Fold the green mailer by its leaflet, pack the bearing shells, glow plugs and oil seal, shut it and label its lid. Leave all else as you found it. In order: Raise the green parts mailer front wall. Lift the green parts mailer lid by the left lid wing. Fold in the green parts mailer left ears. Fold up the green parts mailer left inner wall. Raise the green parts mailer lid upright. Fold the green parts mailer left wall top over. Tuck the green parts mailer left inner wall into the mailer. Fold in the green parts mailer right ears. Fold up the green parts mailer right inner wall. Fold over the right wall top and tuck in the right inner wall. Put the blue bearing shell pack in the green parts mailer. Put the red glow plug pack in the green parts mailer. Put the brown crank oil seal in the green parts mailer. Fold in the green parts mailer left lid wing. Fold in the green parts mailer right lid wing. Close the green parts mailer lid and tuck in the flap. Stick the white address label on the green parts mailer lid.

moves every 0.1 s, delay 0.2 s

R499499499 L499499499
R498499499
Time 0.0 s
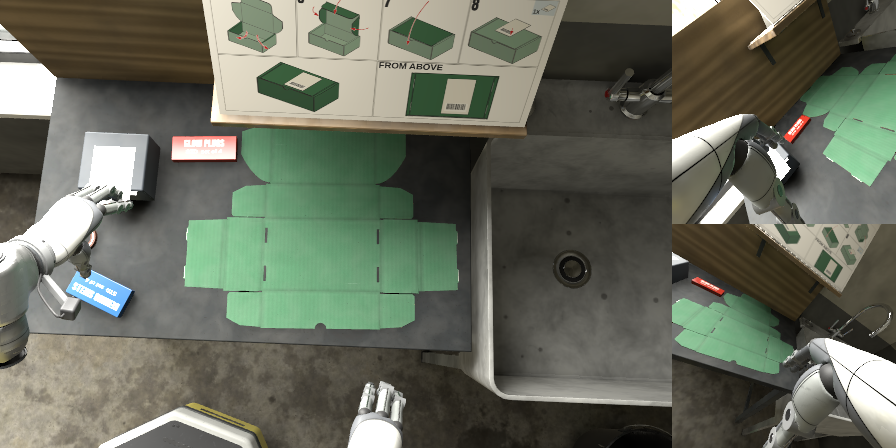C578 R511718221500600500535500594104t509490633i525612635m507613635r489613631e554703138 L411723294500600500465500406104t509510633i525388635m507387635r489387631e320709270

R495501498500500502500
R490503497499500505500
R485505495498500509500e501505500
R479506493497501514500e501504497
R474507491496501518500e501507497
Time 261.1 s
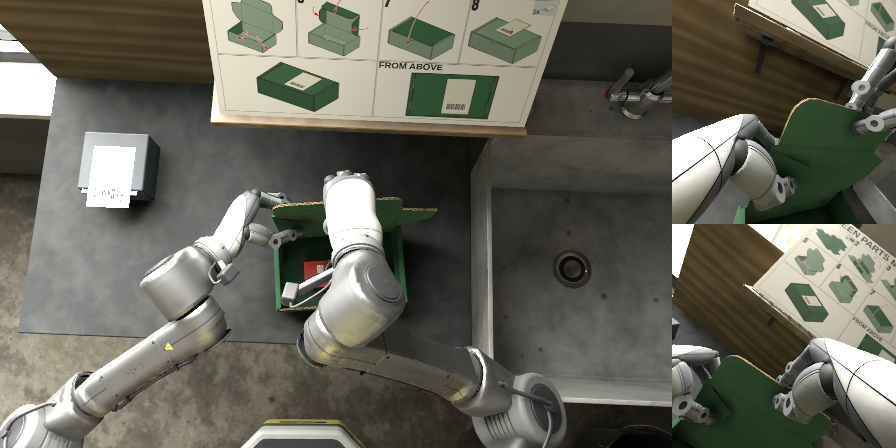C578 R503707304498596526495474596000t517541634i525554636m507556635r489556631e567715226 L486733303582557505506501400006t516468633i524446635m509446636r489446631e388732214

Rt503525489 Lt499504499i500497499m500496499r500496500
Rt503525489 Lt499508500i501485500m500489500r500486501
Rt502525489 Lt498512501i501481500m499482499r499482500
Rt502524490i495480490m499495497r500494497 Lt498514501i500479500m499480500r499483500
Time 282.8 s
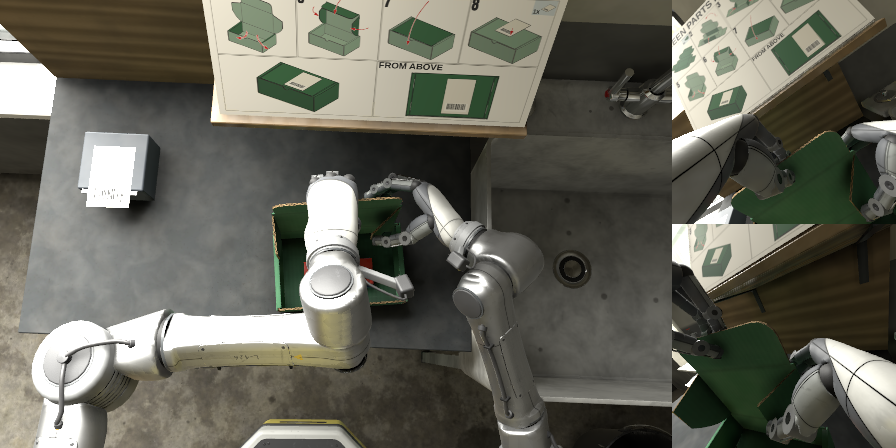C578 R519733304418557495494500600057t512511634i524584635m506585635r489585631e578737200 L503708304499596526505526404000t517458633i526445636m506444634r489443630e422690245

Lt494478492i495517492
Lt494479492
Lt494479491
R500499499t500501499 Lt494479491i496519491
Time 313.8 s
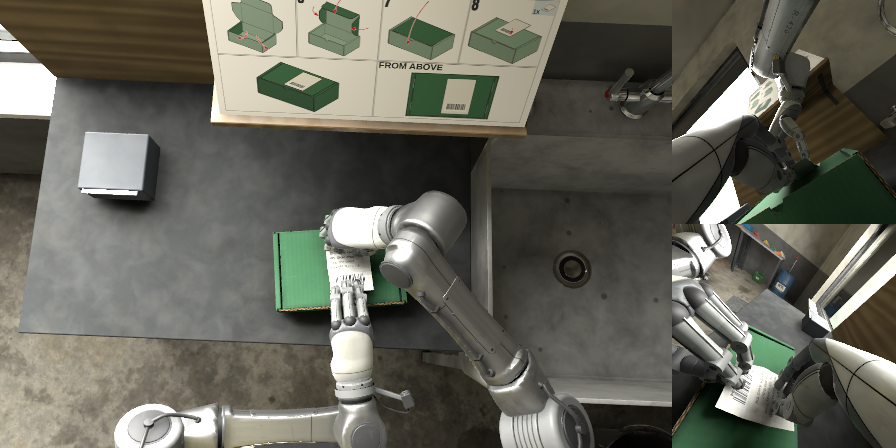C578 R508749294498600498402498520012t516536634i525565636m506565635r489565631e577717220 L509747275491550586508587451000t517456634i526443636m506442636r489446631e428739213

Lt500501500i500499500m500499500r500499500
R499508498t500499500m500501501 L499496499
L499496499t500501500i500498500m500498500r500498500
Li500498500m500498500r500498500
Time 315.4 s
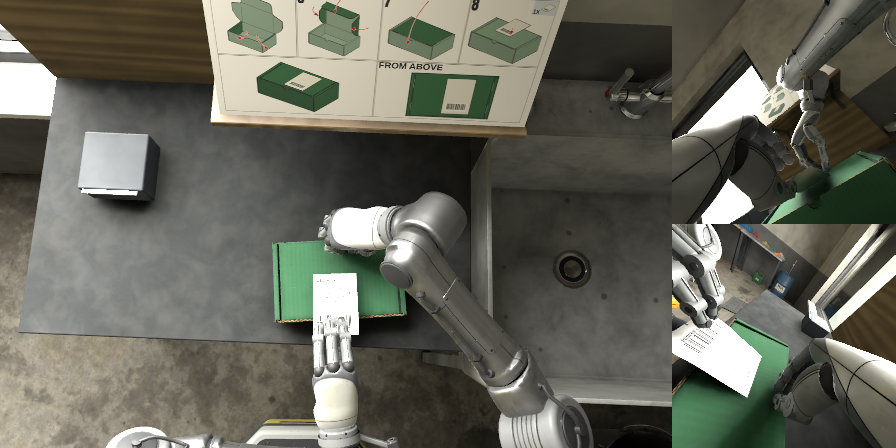C578 R507749294497600499402497520004t517543632i524561634m506564634r489565631e577718220 L501739257492551586508586450020t515470633i525434636m506433635r489433631e422747203

Rt499497501m500501501 L468489493t500498500e474510481
Rt499501500i500501500m500500501 L472490494t500498500e479511477
Rt500502500i500499500m500499501 L480493495501499500500e485508481
Rt499502500 L490496498e493504490
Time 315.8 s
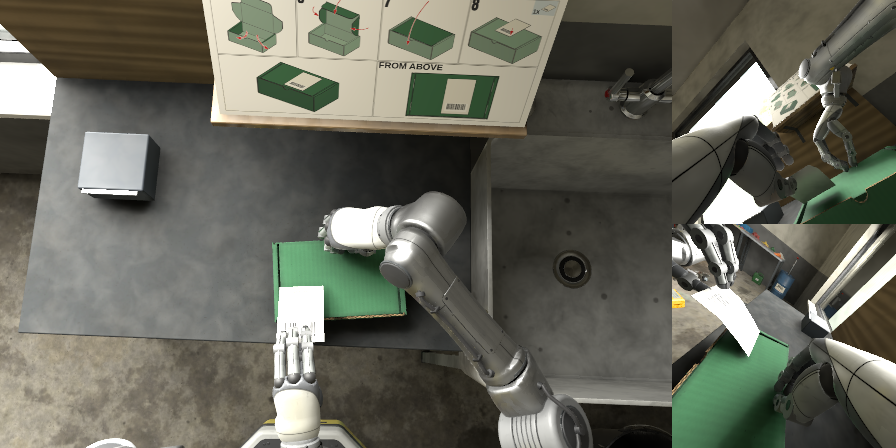C578 R507750294496600499402497520004t517542632i524561634m506563634r489565631e577718220 L486734254492551586508586450018t516467634i524434636m506433635r489433631e409750198

Rt499502500 Lt500500501
Rt499500500i500501500m500500501 L500500500
Rt499498501
Rt499497501i500502501m500501501
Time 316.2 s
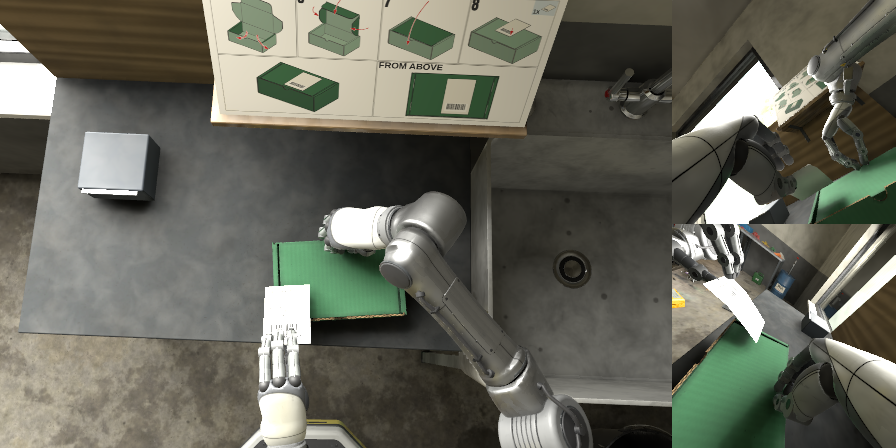C578 R507749294497600499402497520003t517542632i524560634m506563634r489565631e577718220 L483732253491550586508587451017t516466634i524434636m506433635r489433631e405752193

Rt499496501i500502501
L501500500
Rt499495501i501503500 L501501500
Lt500500499
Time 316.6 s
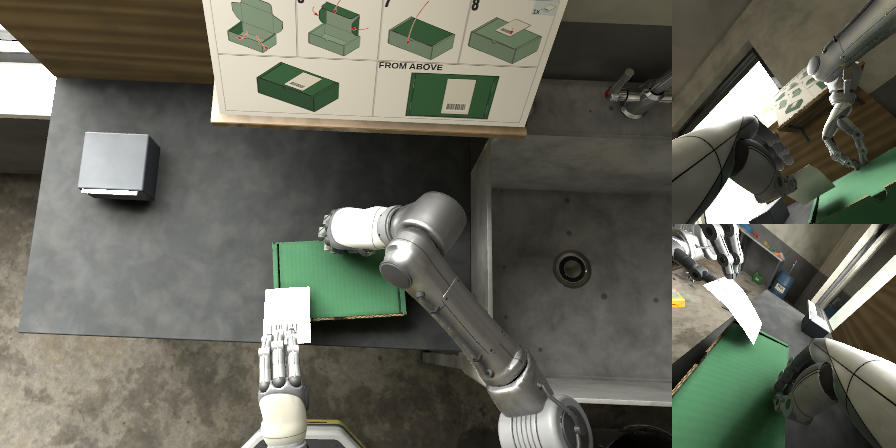C578 R507749294497600499402497520004t517542632i524561634m506563634r489565631e577718220 L483733253491550586508587451017t516466635i524434636m506433635r489433631e405752193

L500500500
Rt499499501i500500501m500500501
Rt500503500i499497500m500499501 Lt500501500
Rt500506499i499496499m500499500
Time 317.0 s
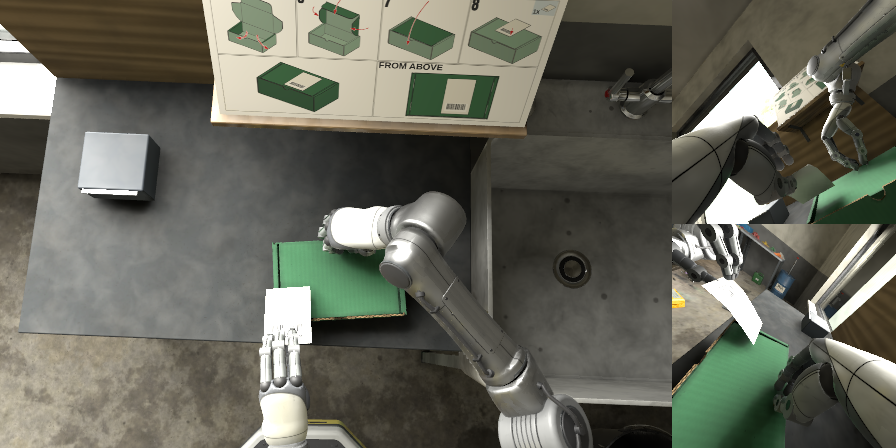C578 R507750294497600499402497520005t517542632i525563634m506563634r489565631e577718220 L483733253491550586508587451017t516466634i524434636m506433635r489433631e405752193

Rt500504499i499497499
Rt499501500i500500499m500500501
Rt499497501i501503501m500501501
Rt499496501
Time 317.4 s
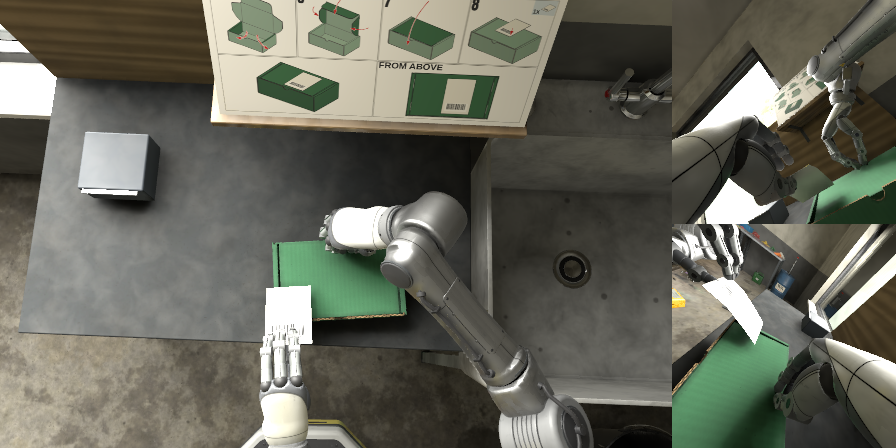C578 R507750294497600499402497520001t518544632i524559634m506563633r489565631e577718220 L483733253491550586508587451017t516467634i524434636m506433635r489433631e405752193

R500500498t499495501i500503501m500502501 L501496501
R502488498t499494502i500503501 L506489504
R510477494 L513484509
R525474487t499496501i500502501m500501501 L520482515500501500500
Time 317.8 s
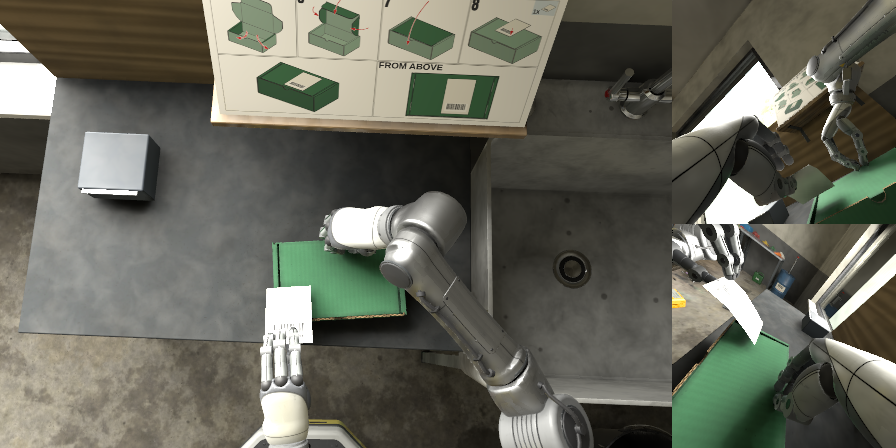C578 R507749294497600498402498520005t517541633i524562634m506563634r489565631e577718220 L484732254491550586508586450017t516467634i524434636m506433635r489433631e406752193

R537480481m500501501 L526486522500502501500e523489521
R528489486 L519493518
R511497494 L507499507
R499499499499500500500
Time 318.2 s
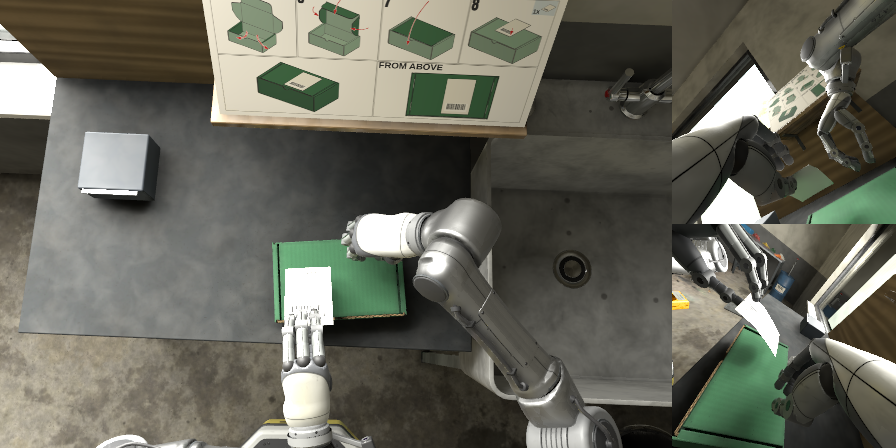C578 R519740289497600499402497520012t516536634i524565636m506565635r489565631e586715216 L493726261492550586507587450017t516467634i524434636m506433635r489433631e415750199

R497499499 L497499499
Lt500500501
hold
hold
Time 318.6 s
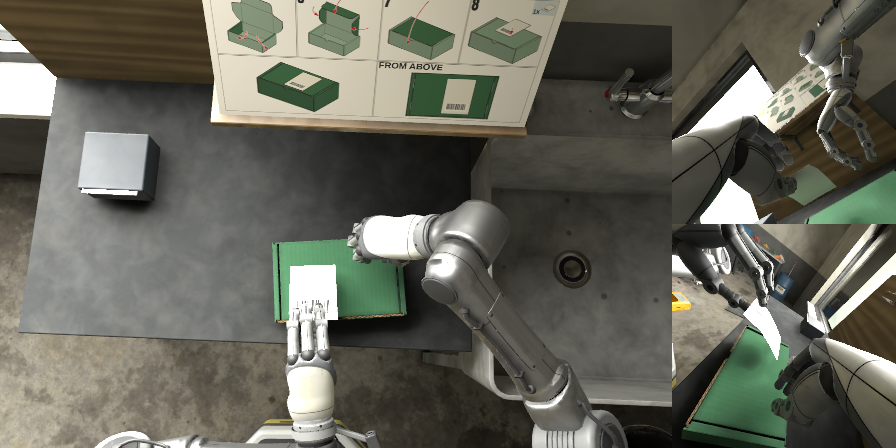C578 R519740289497600498402497520013t516536634i524565636m506565635r489565631e588714215 L493726262492550586507586450017t516467634i524434636m506433635r489433631e416749201

hold
hold
Lt500500499
hold
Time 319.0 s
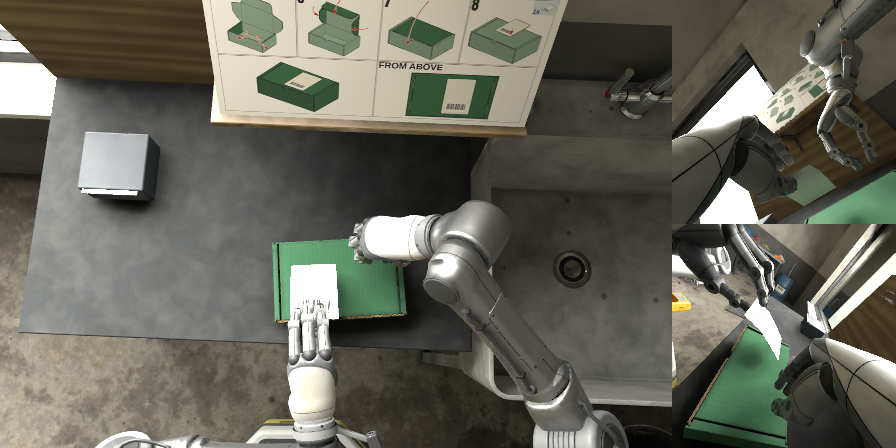C578 R520740288497600498402497520013t516536634i524565636m506565635r489565631e588714215 L494726262492550586507586450017t516467635i524434636m506433635r489433631e416749201

R503498497 L502499502
R515495492 L510499512500501500500
R527493488500501500500 L519499522500502501500
R531492486 L524500528500503501500
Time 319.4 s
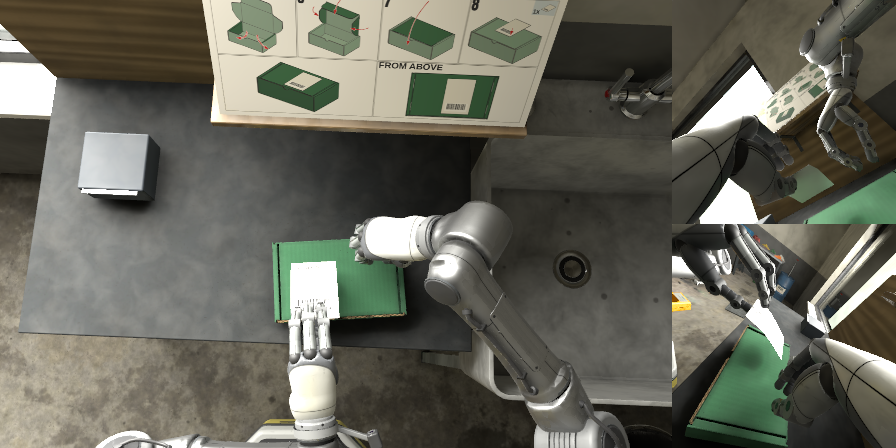C578 R521740288497600498402497520013t516536634i524565636m506565635r489565631e588714215 L495726263492550586507586450017t516467634i524434636m506433635r489433631e417749201

R526493488 L525500528500503501500e517487517
R513495493 L520500523e515488515
L513500517500502500500
L505500508
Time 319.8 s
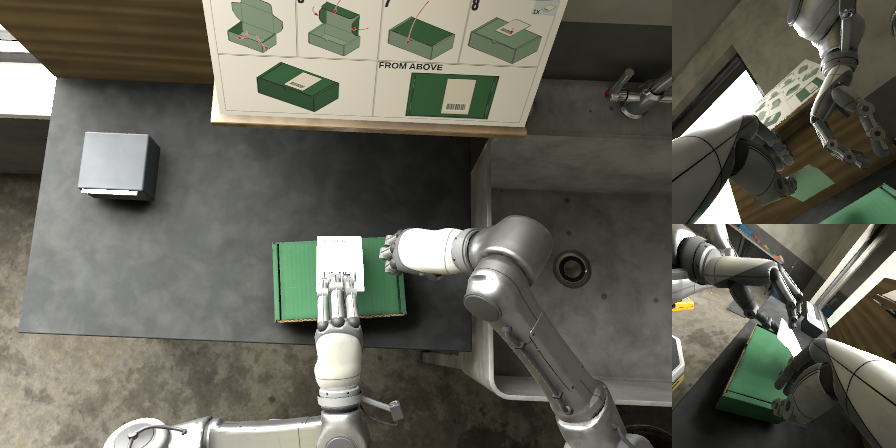C578 R533737283496600499402497521013t516536634i524565636m506565635r489565631e597713208 L505726275494550586503587450017t516467634i524434636m506433635r489433631e424745206

L501499501
Lt500499500
hold
L499499499
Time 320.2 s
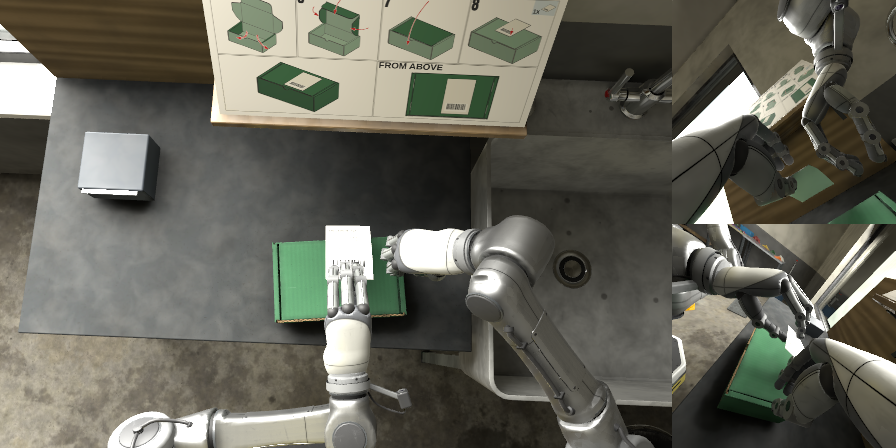C578 R532737283497600498402497521013t516536634i524565636m506565635r489565631e597713207 L508726278495550586503586450017t516467634i524434636m506433635r489433631e426743209

hold
L498498499
R498499499
Lt500501501
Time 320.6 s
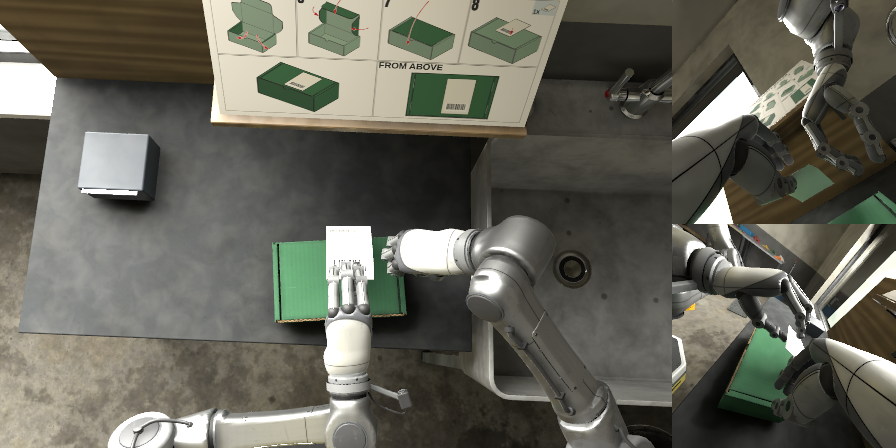C578 R533737283497600498402497521013t516536634i524565636m506565635r489565631e597713207 L508726278495550586503586450016t516466634i524434636m506433635r489433631e426743209

hold
hold
hold
hold
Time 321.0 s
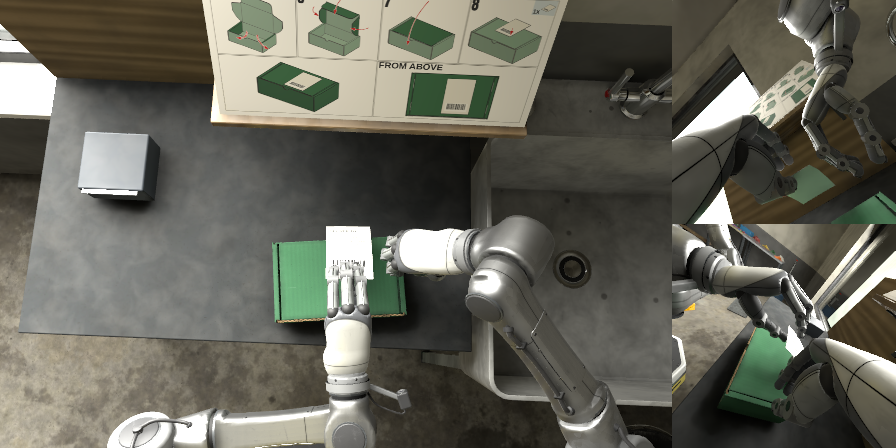C578 R532737283497600498402497521013t516536634i524565636m506565635r489565631e597713208 L508726278495550586503586450017t516467635i524434636m506433635r489433631e426743209

Lt500500499
hold
hold
hold
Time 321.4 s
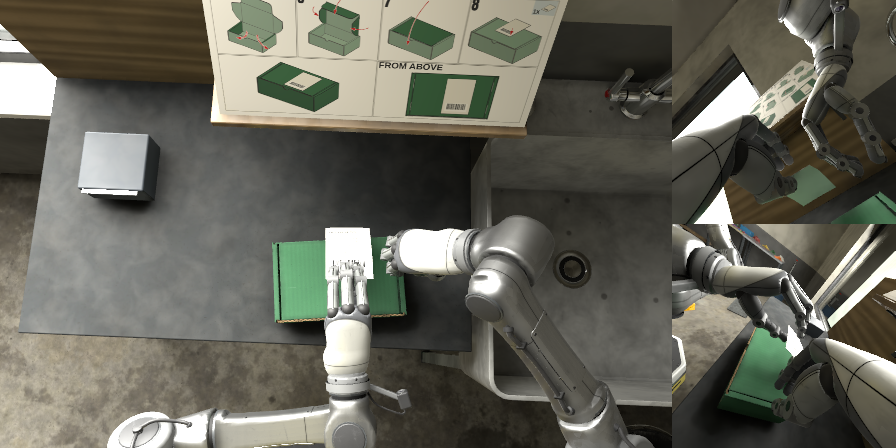C578 R532737283497600498402497521013t516536634i524565636m506565635r489565631e597713208 L508726278495550586503586450017t516467635i524434636m506433635r489433631e426743209

hold
hold
Lt500499500
hold
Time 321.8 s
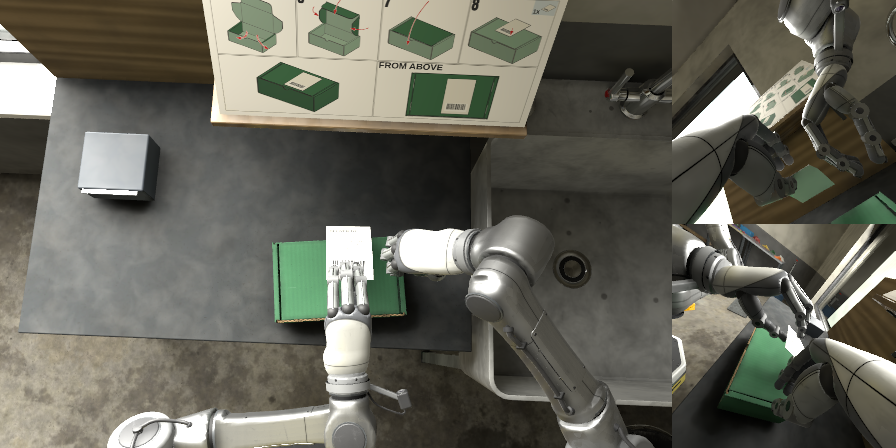C578 R532737283497600498402497521013t516536634i524565636m506565635r489565631e597713208 L508726278495550586503586450017t516467634i524434636m506433635r489433631e426743209

L499501497
L499507492500498500500
L500512488501497500500
L501514487501497500500
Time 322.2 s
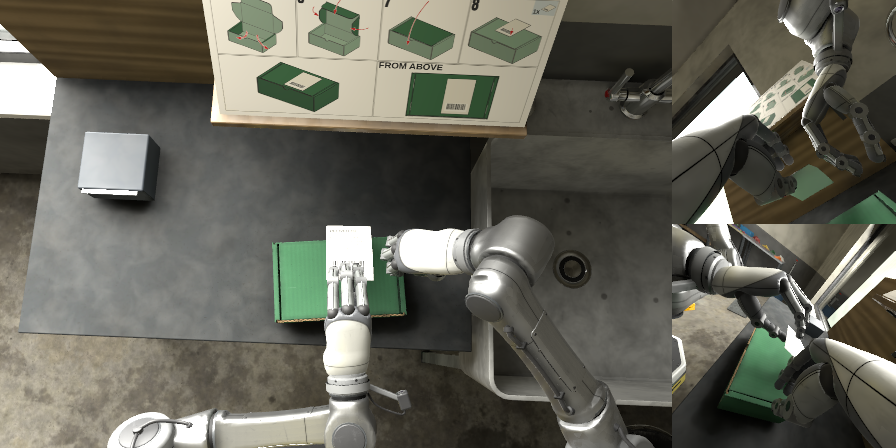C578 R532737283497600498402497521013t516536634i524565636m506565635r489565631e597713208 L508727278495550586503586450017t516466634i524434636m506433635r489433631e426743209

L500516488500498500500
L499519491t500501501
L499519493
L500518493e500503495
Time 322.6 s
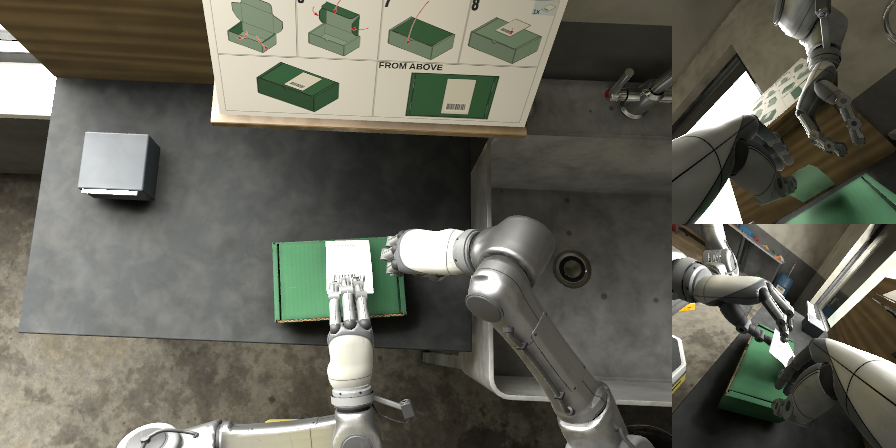C578 R532737283497600498402497521013t516536634i524565636m506565635r489565631e597713208 L508734273492550586504587450017t516466634i524434636m506433635r489433631e428746204

L500518492e500503496
L499517493e500504495
L499514495t500500499e501503495
L499507497e501501498
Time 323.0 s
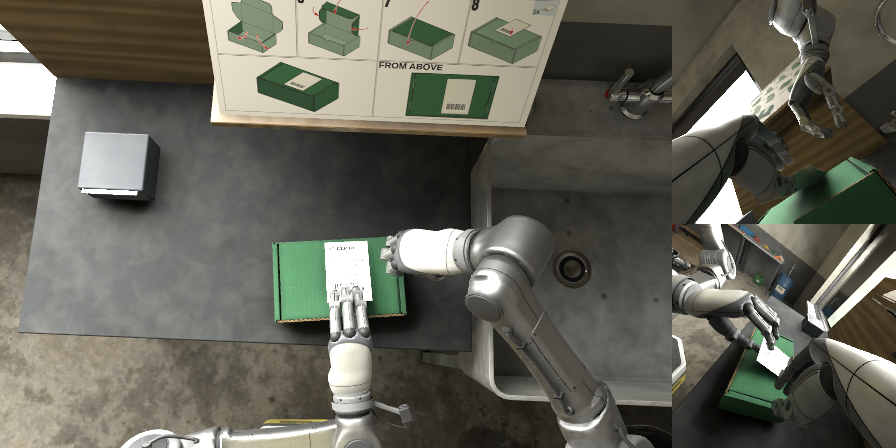C578 R532737283497600498402497521013t516536634i524565636m506565635r489565631e597713208 L508742270492550586505587451018t516467635i524434636m506433635r489433631e427748201

hold
L499499499
Lt500499500
hold
